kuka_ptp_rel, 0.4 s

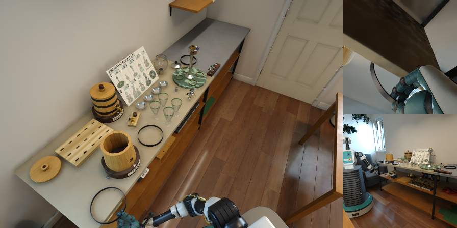R joints 7 27 69 -122 -78 -38, 423 -455 802, 10 -12 99, 62 -77 -16, 0, tips 15 38 124, 27 50 124, 7 51 124, -10 43 56, -22 42 51. Torso joints 168. Base. Camera 373 -99 1857, -34 -58 -74, -88 48 3

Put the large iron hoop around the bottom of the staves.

GRIP(23.1)
SET_thumb({thumb_x 0.0, thumb_y -15.4, thumb_z 0.3})
SET_index({index_x 0.9, index_y 16.1, index_z 1.0})
SET_middle({middle_x -0.5, middle_y 17.9, middle_z 0.3})
SET_ring({ring_x 0.1, ring_y -2.2, ring_z 6.1})
SET_little({little_x 0.4, little_y -2.3, little_z 2.9})
